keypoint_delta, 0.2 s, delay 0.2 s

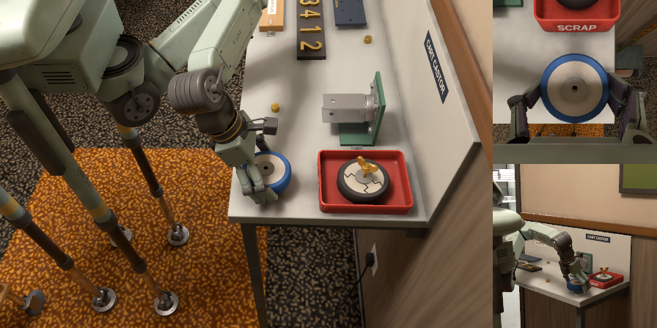R -11 657 472, 42 91 -3, -8 0 -100, 99. Camera 1549, -6 79 61, 100 8 0

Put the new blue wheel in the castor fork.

R501487502499501479502500519
